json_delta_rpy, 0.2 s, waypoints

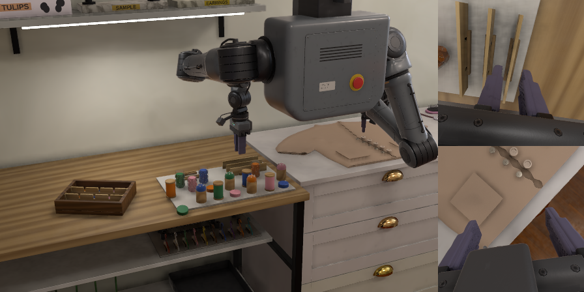R 307 -471 149, 36 -31 -88, -64 -77 0, 94. L 506 29 78, -1 0 -100, 100 -3 -1, 26. Camera -1267 833 812, 87 -35 -35, -38 -92 -2

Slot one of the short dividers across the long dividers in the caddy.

{"right": {"position": {"x": 0.0, "y": 0.6, "z": -0.1}, "rotation": {"roll": 0.1, "pitch": 0.0, "yaw": -0.1}}, "left": {"position": {"x": 0.1, "y": 1.0, "z": -3.2}, "rotation": {"roll": -0.1, "pitch": -0.1, "yaw": -0.1}}}
